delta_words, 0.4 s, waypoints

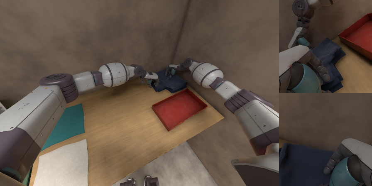R 286 639 759, -31 95 -7, -31 -3 95, 14, tips 23 35 153, 23 83 155, 9 54 91. L 127 621 607, 17 98 7, -91 18 -38, 24, tips 21 -35 153, 30 -80 155, 6 -80 155. Base. Camera 698, 0 77 64, 100 0 0

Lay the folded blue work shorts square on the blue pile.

R down 4 close 1t499500500i500500500m500500500 L left 9 up 19 ccw 1 open 1t500500500i500500501 B500500500
